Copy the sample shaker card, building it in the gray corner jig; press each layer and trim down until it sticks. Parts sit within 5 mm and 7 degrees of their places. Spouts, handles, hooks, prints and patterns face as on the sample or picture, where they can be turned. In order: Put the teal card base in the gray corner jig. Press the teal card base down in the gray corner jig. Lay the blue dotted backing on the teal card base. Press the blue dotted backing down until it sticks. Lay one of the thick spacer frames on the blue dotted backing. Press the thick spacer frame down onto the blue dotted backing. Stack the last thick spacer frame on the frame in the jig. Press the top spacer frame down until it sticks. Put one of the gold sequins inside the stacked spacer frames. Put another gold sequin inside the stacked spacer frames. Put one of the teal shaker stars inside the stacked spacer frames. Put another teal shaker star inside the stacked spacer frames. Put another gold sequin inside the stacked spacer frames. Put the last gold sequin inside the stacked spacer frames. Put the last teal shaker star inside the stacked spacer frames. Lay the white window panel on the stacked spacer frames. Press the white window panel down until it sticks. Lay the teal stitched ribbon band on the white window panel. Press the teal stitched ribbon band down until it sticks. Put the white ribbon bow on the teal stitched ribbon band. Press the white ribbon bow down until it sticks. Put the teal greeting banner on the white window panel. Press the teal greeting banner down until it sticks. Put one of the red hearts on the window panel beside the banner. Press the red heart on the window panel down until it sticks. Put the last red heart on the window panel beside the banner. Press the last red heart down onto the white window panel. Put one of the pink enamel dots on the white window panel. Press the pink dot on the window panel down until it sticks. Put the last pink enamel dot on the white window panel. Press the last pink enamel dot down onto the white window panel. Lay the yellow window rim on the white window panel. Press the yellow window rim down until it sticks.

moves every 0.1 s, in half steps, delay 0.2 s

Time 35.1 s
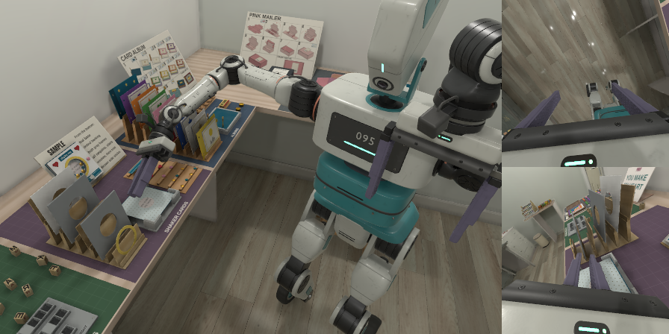C539 R424669422472544414428550548020e489622536 L568602346500600500425500566128e639557358

R494488481493486534500
R494488481493486532500
R493490483494488528500
R495492488494490522500
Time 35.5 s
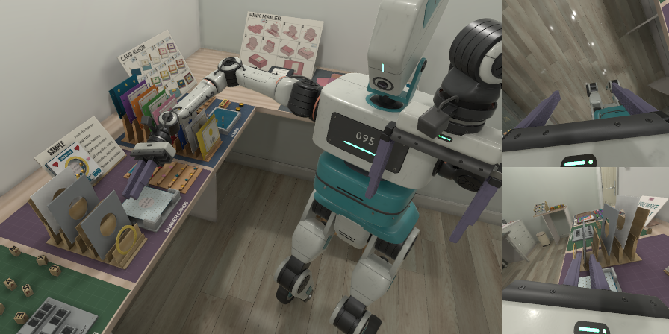C539 R422667418473532409413532537020e488623534 L568602346500600500425500566128e639557358

R499494492497494514500
hold
hold
R500500500
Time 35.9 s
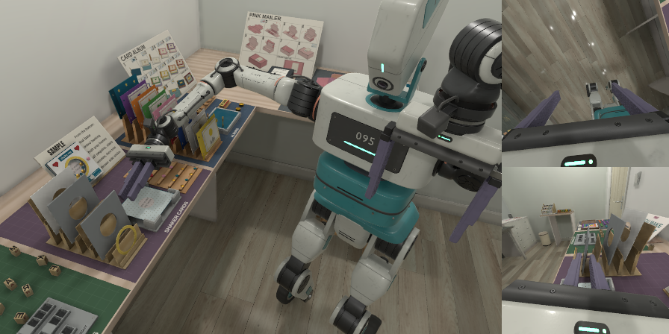C539 R421665416474526407407521531020e486623532 L568602346500600500425500566128e639557358

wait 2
R495502488
R492504473
R491506469
R490506473500500502500
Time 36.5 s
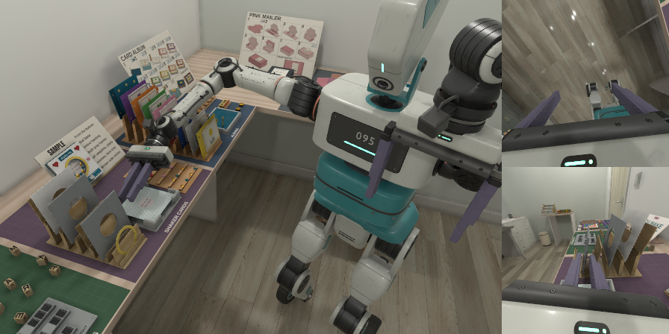C539 R421665414474526407407521531020e485622531 L568602346500600500425500566128e639557358

R493502483
R497500494500500500500
hold
R502500500500500500480
